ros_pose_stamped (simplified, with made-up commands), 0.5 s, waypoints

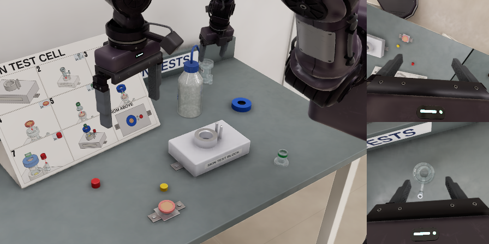R 686 -344 116, 22 -10 -97, -41 -91 0, 77. L 326 431 414, 0 0 -100, 0 100 0, 110. Base. Camera -165 915 844, 51 -66 -56, -78 -63 3
right_pose: {position: {x: 0.6857, y: -0.3439, z: 0.1159}, orientation: {x: 0.971, y: -0.207, z: 0.120, w: 0.027}}
right_gripper: {position: 0.0770}
left_pose: {position: {x: 0.3261, y: 0.4306, z: 0.4135}, orientation: {x: 0.000, y: -1.000, z: 0.001, w: 0.001}}
left_gripper: {position: 0.1100}
base: {forward: 0.0000, left: 0.0000, turn_left: 0.000}

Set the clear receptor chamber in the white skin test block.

right_pose: {position: {x: 0.7041, y: -0.3445, z: 0.1139}, orientation: {x: 0.970, y: -0.176, z: 0.162, w: 0.029}}
left_pose: {position: {x: 0.3259, y: 0.4311, z: 0.4133}, orientation: {x: 0.000, y: -1.000, z: -0.001, w: 0.001}}
base: {forward: -0.0004, left: -0.0006, turn_left: -0.001}
